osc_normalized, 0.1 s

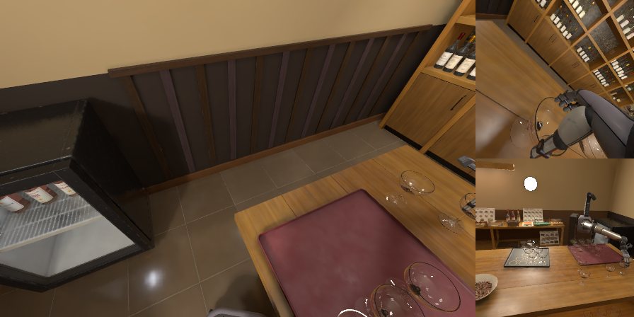R 481 -639 1030, 0 0 -100, 30 -95 0, 81, tips 8 -7 104, 18 88 103, 3 89 103, -11 87 101. Base. Camera 131 7 1498, 68 9 -72, 13 -99 0

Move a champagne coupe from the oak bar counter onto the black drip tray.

[-0.001, 0.003, 0.129, 0.000, 0.000, 0.000, -0.68, 0.000, 0.000, 0.000, 0.000, 0.000, 0.000, 0.000, 0.000, 0.000, 0.000, 0.000, 0.000, 0.000, 0.000, 0.000]
